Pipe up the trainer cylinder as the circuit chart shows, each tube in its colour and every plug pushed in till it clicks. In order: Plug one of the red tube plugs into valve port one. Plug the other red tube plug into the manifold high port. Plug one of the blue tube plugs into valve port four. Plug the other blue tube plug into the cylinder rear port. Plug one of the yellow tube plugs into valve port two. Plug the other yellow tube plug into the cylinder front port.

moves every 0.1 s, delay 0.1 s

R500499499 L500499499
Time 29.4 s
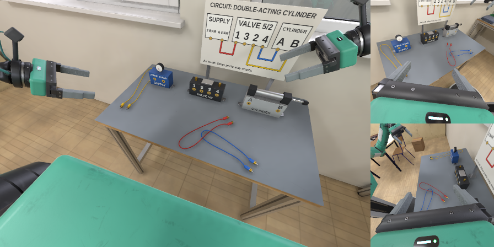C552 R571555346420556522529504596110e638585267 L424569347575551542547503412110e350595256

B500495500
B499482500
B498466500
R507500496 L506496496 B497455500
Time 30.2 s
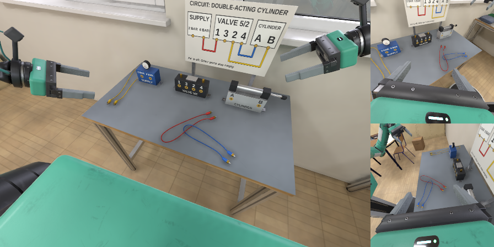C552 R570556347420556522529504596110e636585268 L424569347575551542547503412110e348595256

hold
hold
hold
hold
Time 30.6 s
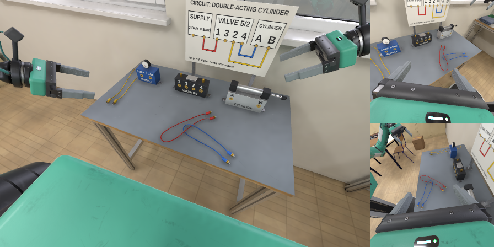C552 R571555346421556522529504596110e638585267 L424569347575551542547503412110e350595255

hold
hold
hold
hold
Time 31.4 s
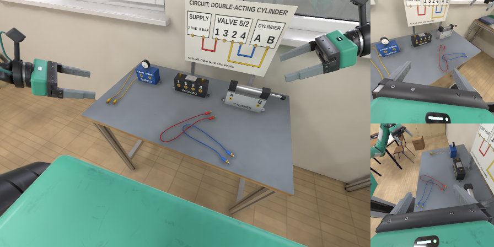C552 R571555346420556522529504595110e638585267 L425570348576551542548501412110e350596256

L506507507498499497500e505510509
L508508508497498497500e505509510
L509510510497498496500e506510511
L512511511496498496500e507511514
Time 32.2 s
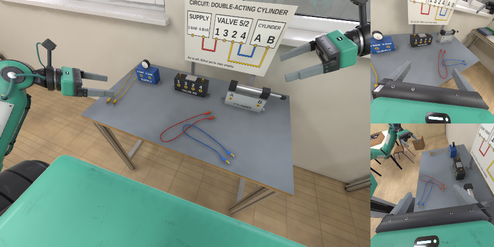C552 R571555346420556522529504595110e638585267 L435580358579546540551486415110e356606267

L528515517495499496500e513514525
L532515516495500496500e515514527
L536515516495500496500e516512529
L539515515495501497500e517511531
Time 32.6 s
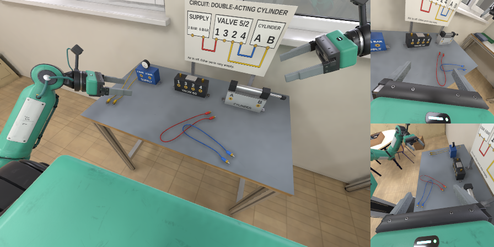C552 R571555346420556522529504595110e638585267 L448587366582545536550477416110e363612278

L543513514495501498500e518509533
L546512512495502499500e520506535
L548511511496502499500e520505535
L549510509497502500500e521502536
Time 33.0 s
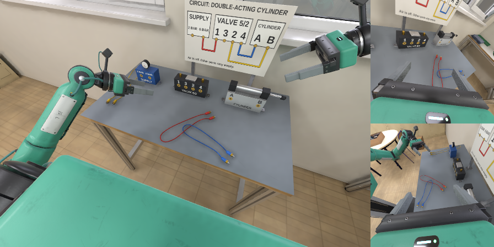C552 R571556346420556522529504595110e638585267 L467593372584545531547470417110e370615292

L550510507498503501500e521499537
L551508505498503502500e522496537
L550508503499503503500e522494537
L549507501500503504500e522491536
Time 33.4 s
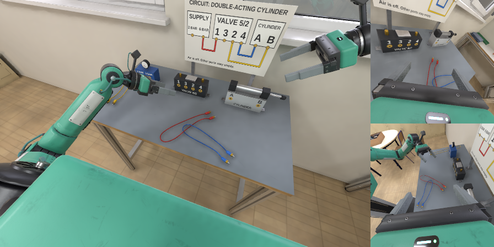C552 R570555346420556522529504595110e637585267 L488597374583549526544468416110e379613307

L546508500501503505500e521488535
L544507498501502506500e520485533
L540508497502502506500e520483532
L537508497503502506500e518482530
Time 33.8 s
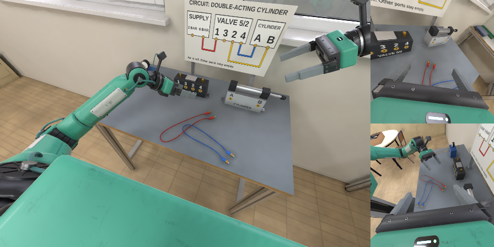C552 R570556346420556522529504595110e637585267 L506601374580555524544473414110e387607320

L533508498504502506500e517481528
L529507498504502506500e517480525
L524508498504502507500e515479523
L521508499504501506500e514479521
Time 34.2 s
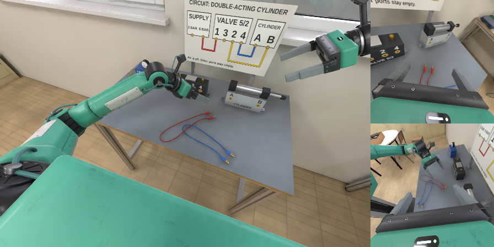C552 R570555346420556522529504595110e637585267 L519605374575561524543482412110e394599331

L517507500505501506500e513478519
L514506501505501506500e511480516
L511506501504501505500e510481514
L509506501504500505500e509484512
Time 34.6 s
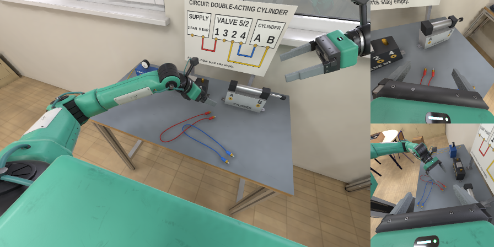C552 R570555346420556522529504596110e637585267 L525608374571565528543491410110e397592336

L506504501504500504500e508485510
L504503501503500503500e506489507
L503503501503500503500e505490506
L502502501
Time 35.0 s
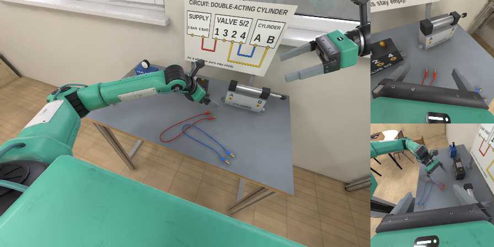C552 R570556346420556522529504596110e637585267 L528610375567568531544498410110e400585341

L501501501501500501500
L500500500501500501500e502497502
hold
hold
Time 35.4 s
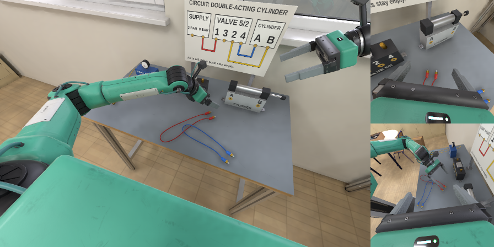C552 R570556346420556522529504595110e637585267 L528611376566568532544500410110e401584342

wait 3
L500498498
hold
hold
L499499499
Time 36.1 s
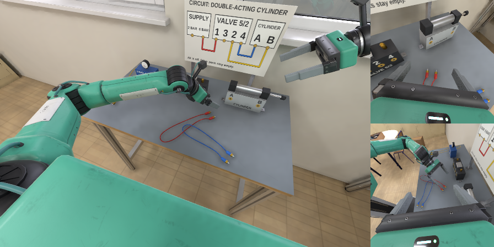C552 R570556346420556522529504595110e637585267 L528611376566568532544500410110e401584342

hold
L499500499500500500471
L499508499
L499519499500500500460
L498528498500500500465
L498531498
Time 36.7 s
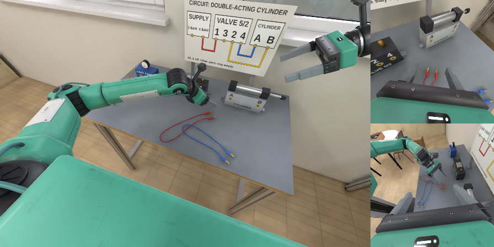C552 R570556346420556522529504595110e637585267 L528616376566568532544500410055e401587340

L499528498
L500523499
L501515500
L501510499
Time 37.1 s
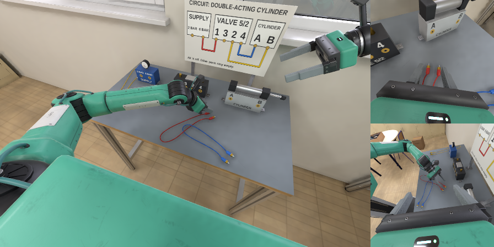C552 R570556346420556522529504595110e637585267 L527627375566568532544500410048e401592338

hold
hold
L500499500
hold
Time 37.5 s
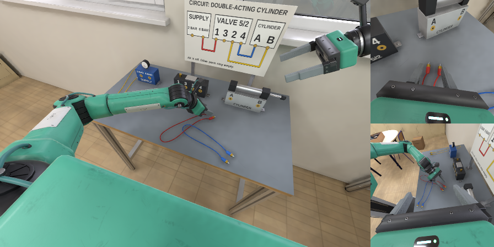C552 R570556346420556522529504595110e637585267 L528629375566568532544500410048e401593338

hold
hold
L502507504500500500478e504500502
L503516508e506503502
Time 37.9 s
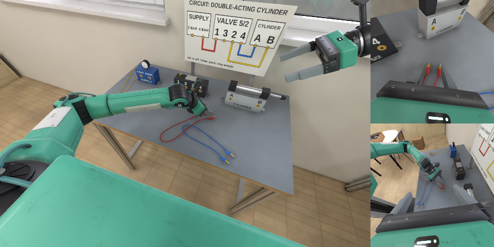C552 R570556346420556522529504596110e637585267 L528630376566568532544500410036e401593338

L503519508
L501516504
L500511501
L500506499
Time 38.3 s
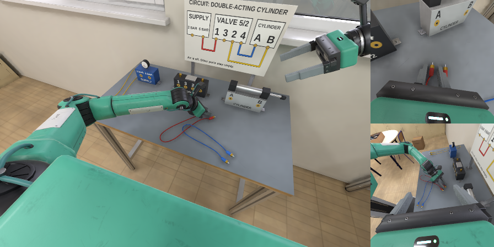C552 R570555346420556522529504596110e637585267 L529637379565569532544500410026e403595338

L500502499
hold
hold
L499499499500501499474
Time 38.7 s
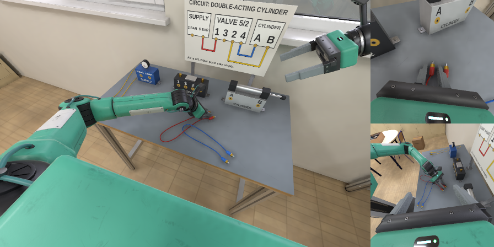C552 R570555346420556522529504595110e637585267 L529638379566568532544500410026e403595338

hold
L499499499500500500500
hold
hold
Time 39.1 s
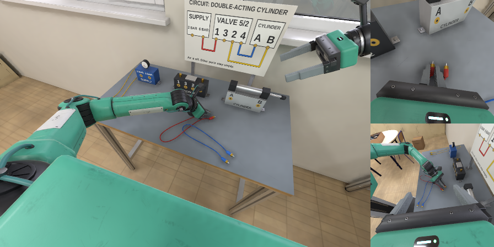C552 R570555346420556522529504595110e637585267 L529638379566568532543500410012e403595338

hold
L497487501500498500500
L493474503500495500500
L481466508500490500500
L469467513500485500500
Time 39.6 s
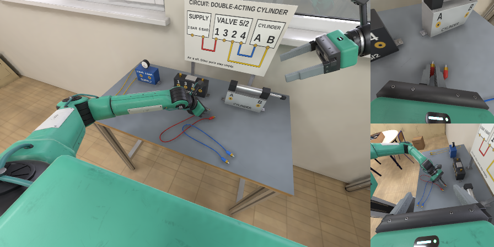C552 R570555346420556522529504596110e637585267 L527631380564568535548500412012e400592338

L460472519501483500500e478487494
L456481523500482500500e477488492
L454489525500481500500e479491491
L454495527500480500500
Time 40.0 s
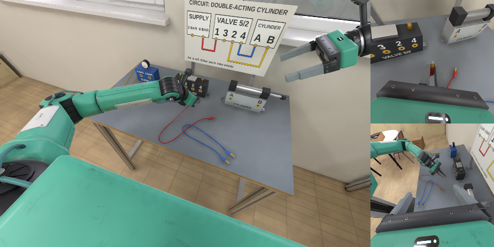C552 R570556346420556522529504596110e637585267 L510622388554568549568499427012e390588334

L455500529500481501500
L457504531500481501500
L464508533501483500500
L472511533501485500500
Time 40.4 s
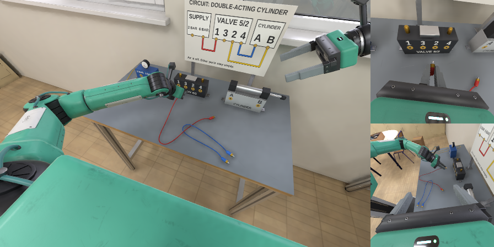C552 R570555346420556522529504595110e637585267 L492622401538569562585500448011e385588331

L483512529500488500500
L492510524500491500500e512504507
L498507517
L501504510
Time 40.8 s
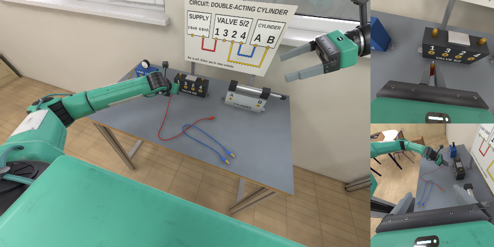C552 R570555346420556522529504595110e637585267 L486627413528568567592499462011e388589332

hold
L501499500
hold
hold
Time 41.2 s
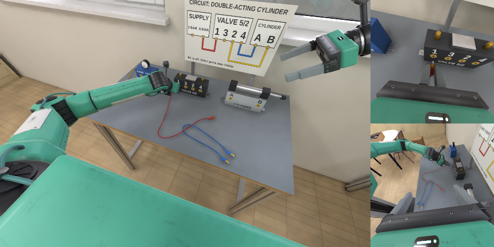C552 R570555346420556522529504595110e637585267 L486628415528568567592500462011e389590333

hold
hold
hold
L501499501497499502500
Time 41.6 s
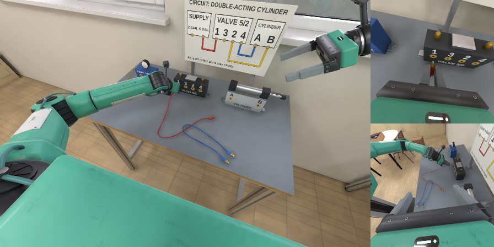C552 R570555346420556522529504595110e637585267 L486628415528568567592500462011e389590333

L501500504493499503500
L502500505492500503500
L501500504494500503500
L502499503496500502500
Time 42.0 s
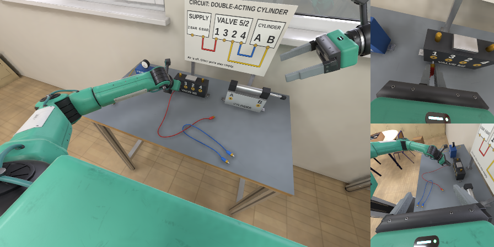C552 R570555346420556522529504595110e637585267 L487628417525575561593500462011e393588336

L502498504
L502498505
L503499507
L504499508
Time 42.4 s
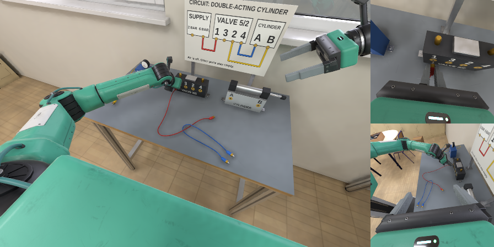C552 R570555346420556522529504595110e637585267 L488628419524577559593500462011e396588337

L504499509
L504499509
L503499508
L502499506
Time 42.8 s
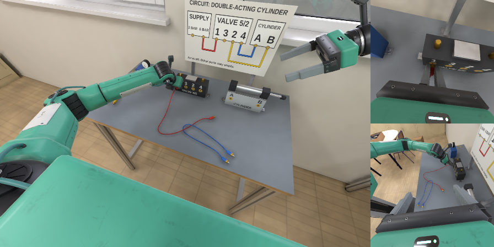C552 R571555346420556522529504595110e638585267 L489628422524577559593500462011e398588339

L502499505
hold
hold
hold
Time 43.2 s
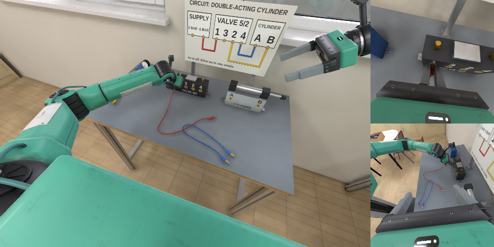C552 R571555346420556522529504596110e638585268 L489628422524578558593500462011e398588339

L501499503
L500499501
L500499499
L500499498
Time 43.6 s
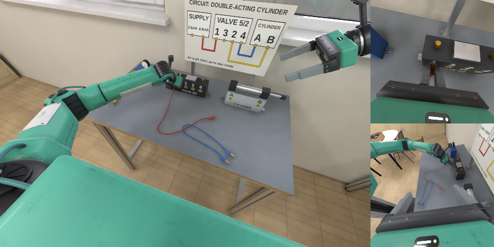C552 R571555346420556522529504596110e637585267 L488628421524577559593500462011e397588338

hold
hold
hold
L500499498500500500514
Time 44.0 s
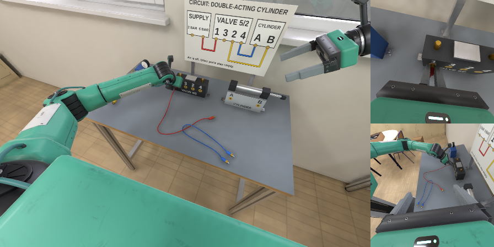C552 R570555346420556522529504595110e637585267 L488628421524577560593500462011e397588338

hold
hold
hold
hold
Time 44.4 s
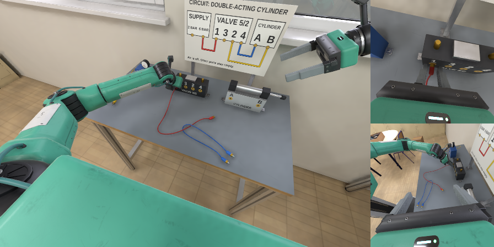C552 R570555346420556522529504595110e637585267 L488628421524577559593500462025e397588338

hold
hold
L499489492
L500479484501502500500
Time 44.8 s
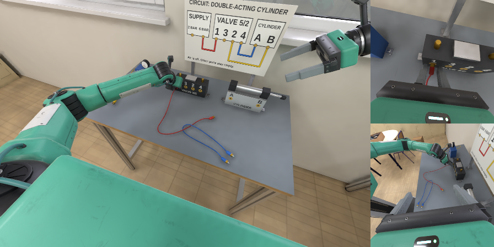C552 R570555346420556522529504595110e637584267 L488627420524577559593500462025e396588337

L506472473502506499500
L514472464502511499500
L523476458502514499500e492492498
L529482457502516499500e497494500
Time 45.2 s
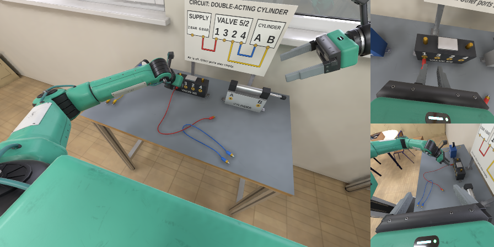C552 R570555346420556522529504596110e638585267 L494616407533574558587500450025e391584336

L533489456502517498500
L535494457502518498500
L537499457502518498500
L538503459502518498500
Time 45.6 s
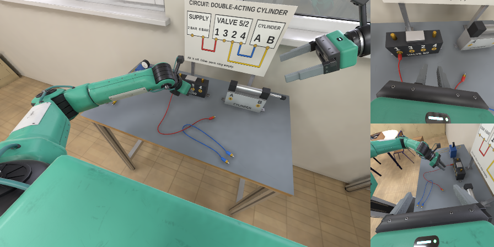C552 R570556346420556522529504596110e637585267 L508614389548572550572501430025e392586336

L539509460502517497500
L539513463501517497500e516511505
L534518468501515498500e516511504
L529519475501513498500e516512503
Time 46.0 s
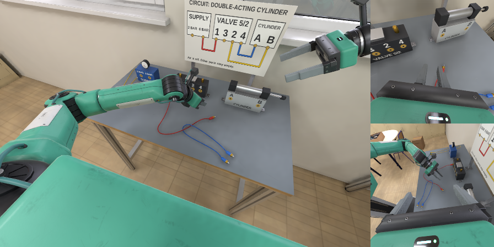C552 R570555346420556522529504595110e637585267 L523619374561569539553500415025e398590338

L522521483501510498500e513513500
L515520490501507498500
L508515495500504499500
L504510498
